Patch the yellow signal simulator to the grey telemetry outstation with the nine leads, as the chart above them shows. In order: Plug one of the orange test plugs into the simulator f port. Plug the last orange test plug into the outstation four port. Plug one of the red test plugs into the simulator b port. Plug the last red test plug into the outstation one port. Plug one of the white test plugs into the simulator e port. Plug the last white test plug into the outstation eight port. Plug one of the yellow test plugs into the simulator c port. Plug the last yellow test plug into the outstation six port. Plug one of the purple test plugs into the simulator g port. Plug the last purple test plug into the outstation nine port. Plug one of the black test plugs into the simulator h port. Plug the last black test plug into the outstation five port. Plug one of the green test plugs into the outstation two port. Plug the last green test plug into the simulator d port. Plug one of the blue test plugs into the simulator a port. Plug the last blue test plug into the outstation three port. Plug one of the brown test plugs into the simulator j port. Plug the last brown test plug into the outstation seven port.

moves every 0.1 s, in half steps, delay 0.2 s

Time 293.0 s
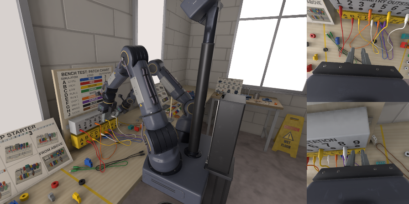C518 R429626539445576534553500585017e504521491 L426605470478596514553500585020e479505410

hold
hold
R496498503
R491498505
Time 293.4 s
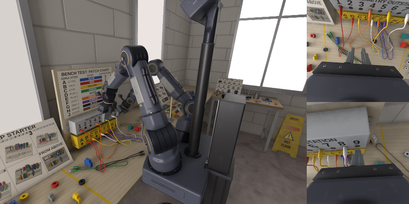C518 R429626539445576534553500585000e504521491 L426605470478596514553500585020e479505410

R489498506
R491498505
R491498507
R489498508
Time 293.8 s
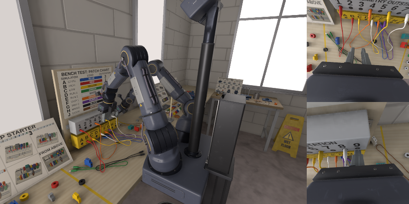C518 R427626540445576534553500585000e503522493 L426605470478596514553500585020e479505410

R489498508
hold
R498498502
R509498495
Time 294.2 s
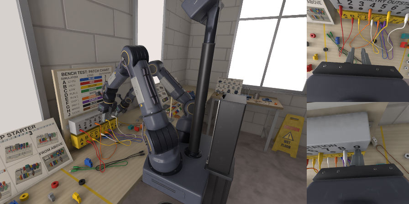C518 R427626541446577534553500585000e504523494 L427605470478596514553500585020e479505410

R513498492
R511498492
hold
hold
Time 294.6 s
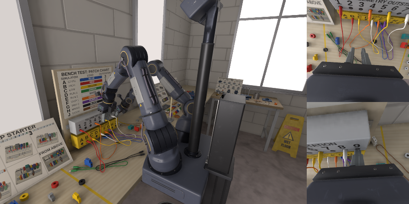C518 R428626540445576534553500585000e504522492 L426605470478596514553500585020e479505410

R502498500500500500517
hold
R502498498
hold
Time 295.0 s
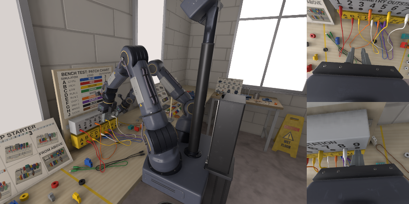C518 R428626540445576534553500585000e504522492 L426605470478596514553500585020e479505410

hold
hold
hold
R511500492
R524500485
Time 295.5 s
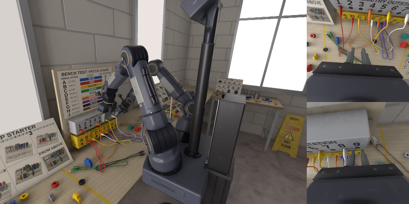C518 R428626540445576534553500585017e504522492 L426605470478596514553500585020e479505410

R528500482
R526500484
R517500490
hold
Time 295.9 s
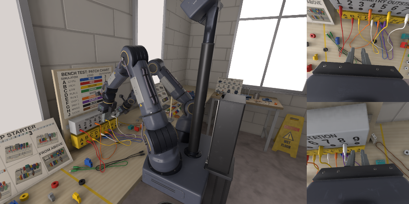C518 R433627537445576534553500585017e505520489 L426605470478596514553500585020e479505410

hold
R502498500500500500483
R502498498
hold
hold
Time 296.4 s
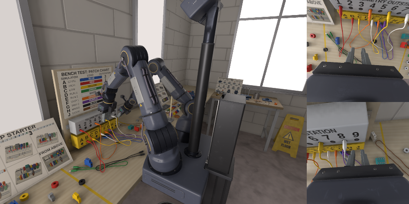C518 R434627536445576534553500585017e505519488 L426605470478596514553500585020e479505410

hold
hold
hold
R496498503
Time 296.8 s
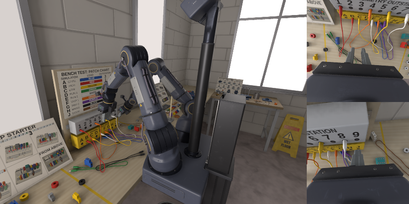C518 R434627536445576534553500585000e505519488 L426605470478596514553500585020e479505410

R491498505
R487498508
R485498508
R485498508
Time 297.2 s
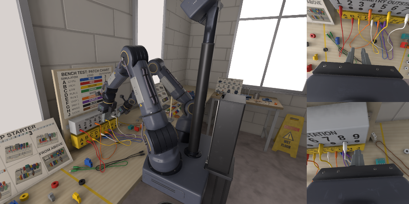C518 R431627538445576534553500585000e504520489 L426605470478596514553500585020e479505410

R487498508
R493498505
R498498502
R511498492
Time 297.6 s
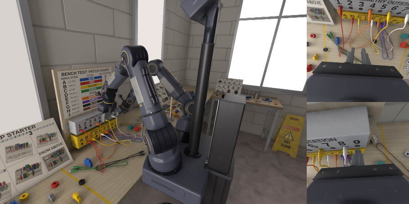C518 R429627539445576534553500585000e504522491 L426605470478596514553500585020e479505410

R528498482
R526498482
R511498492500500502500
hold
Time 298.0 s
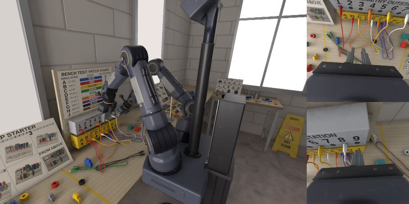C518 R433627536445576534553500585000e504520489 L427605470478596514553500585020e479505410

R502500500
R502498498500500500517
hold
R502498500
hold
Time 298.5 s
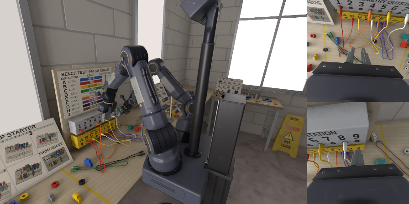C518 R433627537444576534553500585000e504520489 L426605470478596514553500585020e479505410

hold
hold
R502498498
R505498495
R509500495
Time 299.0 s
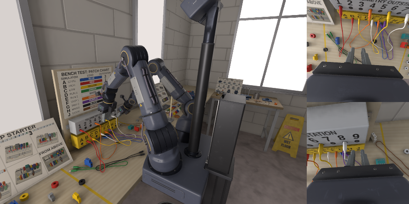C518 R433627537444576534553500585017e505520489 L426605470478596514553500585020e479505410

R507500495
R504498497
hold
hold
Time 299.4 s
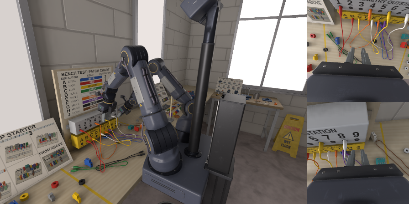C518 R434627536444576534553500585017e505519488 L426605470478596514553500585020e479505410

R502498498500500500483
hold
hold
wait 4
R496498503
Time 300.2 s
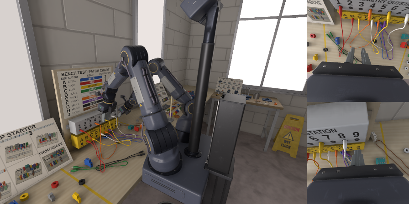C518 R434627536444576534553500585000e505519488 L426605470478596514553500585020e479505410

R491498505500500498500
R487500508
R487500510
R485498508
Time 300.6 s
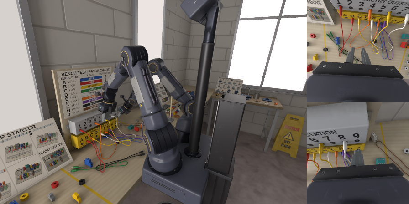C518 R432627537445576534553500585000e504520490 L426605470478596514553500585020e479505410

R487498508
R493498505
hold
R511498492
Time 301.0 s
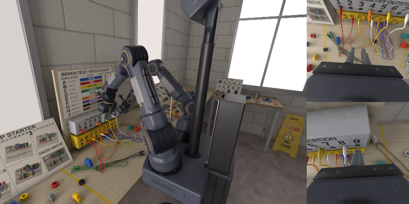C518 R429627539445576534553500585000e504522492 L426605470478596514553500585020e479505410

R528498482
R526498482
R513498492
hold
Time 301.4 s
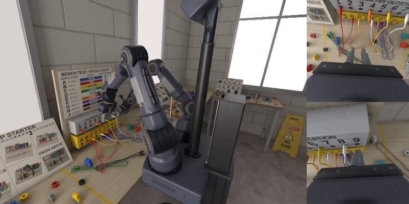C518 R432627537445576534553500585000e505520489 L426605470478596514553500585020e479505410

hold
R509504495497492496512
R521508491497484492500
R531514490494476489500
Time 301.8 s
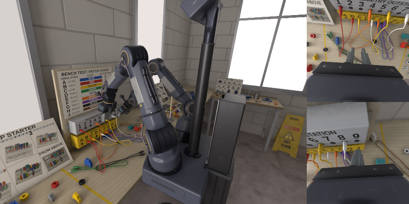C518 R434627536445577532551500586000e506519491 L426605470478596514553500585020e479505410

R537516487492472485500
R537518487494470483500
R533522488494468483500
R523534489496468484500
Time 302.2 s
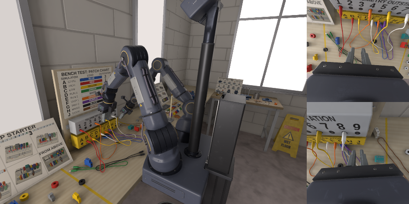C518 R440630534448583520536499593012e516519509 L426605470478596514553500585020e479505410

R517546492496468484500
R511556491496468484500
R505556495498470486500e502566560
R503552494500472486500
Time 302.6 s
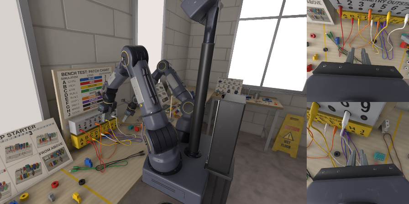C518 R445641532457590504509500600012e522529525 L426605470478596514553500585020e479505410

R503542496501478490500
R503530496501484492500
R503520496499490494500
R501510496500494498500
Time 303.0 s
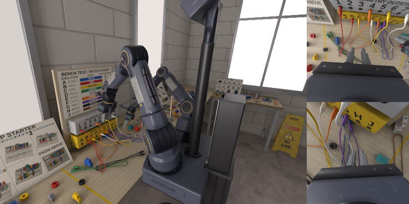C518 R445650532464593498493500600012e521539532 L426605470478596514553500585020e479505410

hold
hold
hold
hold
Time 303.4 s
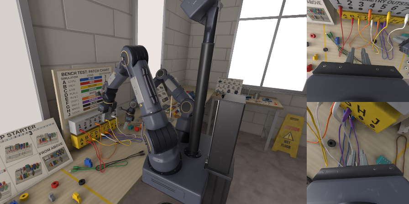C518 R445652531466594496489500599012e521541533 L426605470478596514553500585020e479505410

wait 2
R500514498
R496530499
R494536499
R492536499
R494532497500502498500
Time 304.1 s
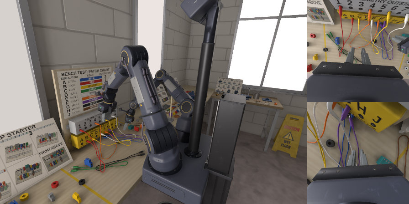C518 R444658532466594496489500599012e518545533 L426605470478596514553500585020e479505410

R494528497
R494522499
R494520499
R494516499
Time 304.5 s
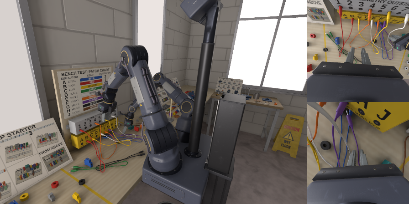C518 R443664531467594496490500599012e514550533 L426605470478596514553500585020e479505410

R496514497
hold
hold
hold
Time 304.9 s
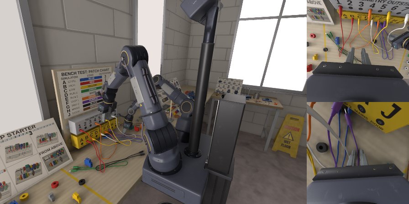C518 R441667531467594496490500599012e512553533 L426605470478596514553500585020e479505410

R502500498500500500488
hold
hold
R502500498
R506490501500506502500
